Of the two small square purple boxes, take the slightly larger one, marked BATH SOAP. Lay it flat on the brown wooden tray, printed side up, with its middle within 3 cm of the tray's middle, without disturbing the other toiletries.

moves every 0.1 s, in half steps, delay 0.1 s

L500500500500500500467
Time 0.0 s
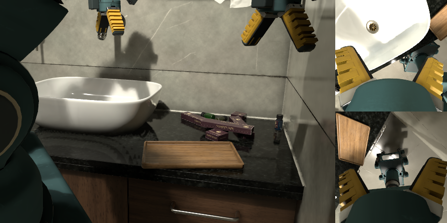C517 R548515401500600500553500415087e506444331 L455515497500600500553500415087e406438434

L511506497
L528518490501498499500
L552532482503498497500
L570544477503496497500
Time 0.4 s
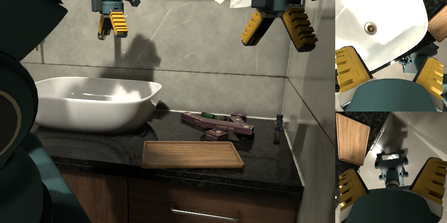C517 R548515401500600500553500415087e506444331 L458517496501600501554500416087e408439434

L580552475503496497500
L582552472503496494500
L584554471503496494500
L582552472504496496500
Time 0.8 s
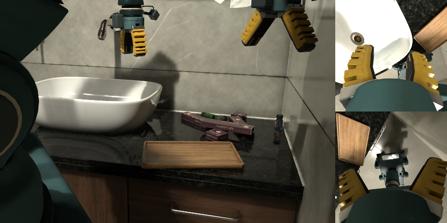C517 R548515401500600500553500415087e506444331 L475528490503600502556500417055e415442438

L581554474504496496500
L582558472503496494500
L578558474503496494500
L579560472504496496500
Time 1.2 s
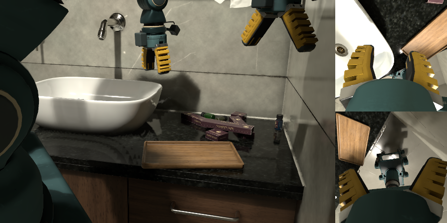C517 R548515401500600500553500415087e506444331 L492540485506600504559500419055e427447442

L581560474505496494500
L577562475505496494500
L574562475503494494500
L575566474503496494500
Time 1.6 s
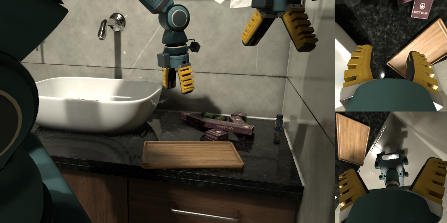C517 R548515401500600500553500415087e506444331 L509553479509599508561500421055e441454444

L574564475504496496500
L571564475504496496500
L561556480504496496500
L550548484
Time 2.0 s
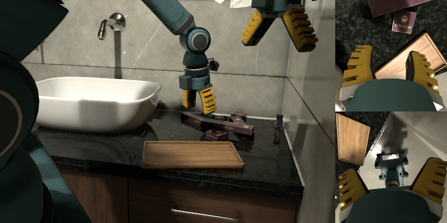C517 R548515401500600500553500415087e506444331 L524566474512599510564500423055e455464444

L532530489503498497500
hold
hold
L499498501
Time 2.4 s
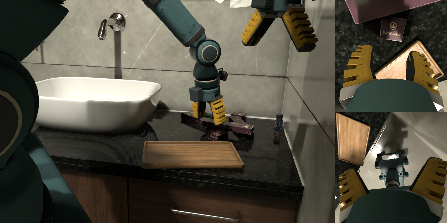C517 R548515401500600500553500415087e506444331 L529571472513598512565500424055e463470442

hold
hold
L510514509
L519528520
L522542523497502500500
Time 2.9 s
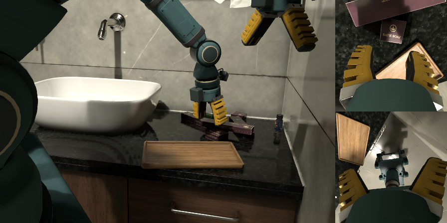C517 R548515401500600500553500415087e506444331 L531573474513598512565500424055e463471443

L521546519
L513544512
L510538507
L506530505
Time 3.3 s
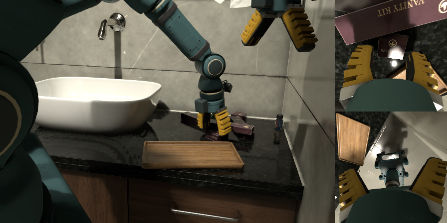C517 R548515401500600500553500415087e506444331 L534582477513599510564499423055e467480446

L502524504
L500512503
L500504500
hold
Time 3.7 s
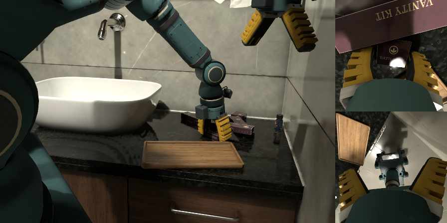C517 R548515401500600500553500415087e506444331 L535586478513599510564499423055e469484446

hold
L500500500500500500460
L500500500500500500460
L500500500500500500460
L500500500500500500460
L500500500500500500490
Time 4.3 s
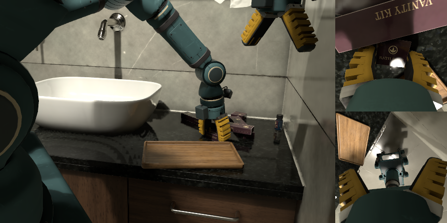C517 R548515401500600500553500415087e506444331 L535586478513599511564499423048e469484446

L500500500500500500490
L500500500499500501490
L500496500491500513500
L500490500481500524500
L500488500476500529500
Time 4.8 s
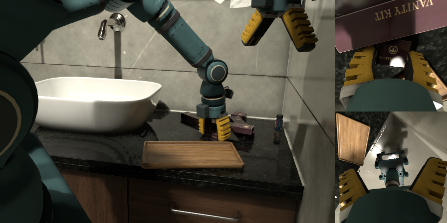C517 R548515401500600500553500415087e506444331 L535586478507600506564500423048e469486447

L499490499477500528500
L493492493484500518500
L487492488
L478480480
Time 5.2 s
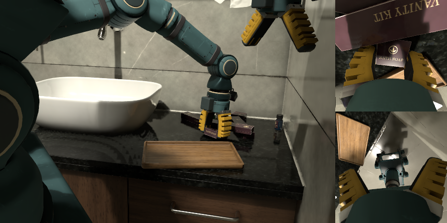C517 R548515401500600500553500415087e506444331 L534584477492599493564499423048e472494448

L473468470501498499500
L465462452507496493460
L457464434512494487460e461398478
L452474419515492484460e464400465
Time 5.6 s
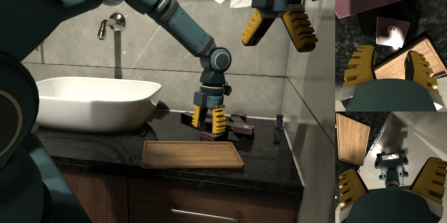C517 R548515401500600500553500415087e506444331 L528577469496600496566500425051e467482446

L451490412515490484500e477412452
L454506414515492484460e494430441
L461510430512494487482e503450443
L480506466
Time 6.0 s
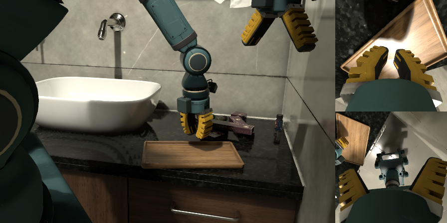C517 R548515401500600500553500415087e506443331 L518576451508599507570500428013e462463437

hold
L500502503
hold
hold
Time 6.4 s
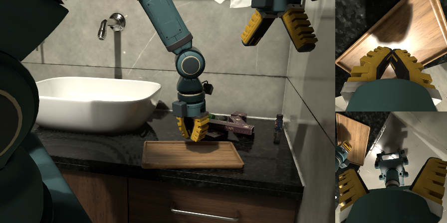C517 R548515401500600500553500415087e506444331 L516576449509599509571499429000e463460433

hold
L509498517500502500540
L519494533501504499540
L528490552503504497540
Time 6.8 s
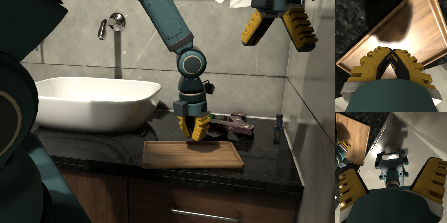C517 R548515401500600500553500415087e506444331 L518576451509599509570500429000e463461433

L533488565503506497540
L537488572503506497540
L537488572503506497518
L532490559503506497500
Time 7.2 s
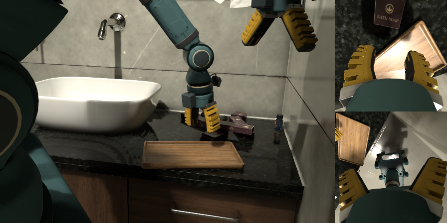C517 R548515401500600500553500415087e506444331 L525574465512599510567500426055e462465439

L525492544503506497500
L512496525
L505498510
hold
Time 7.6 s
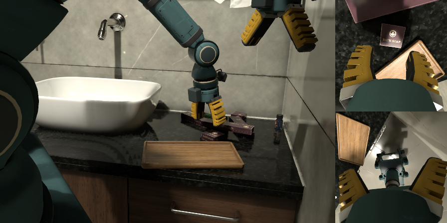C517 R548515401500600500553500415087e506444331 L529572473513599511564500423056e462470444

hold
L510512509
L522524520
L526538521501500501500
L522542517
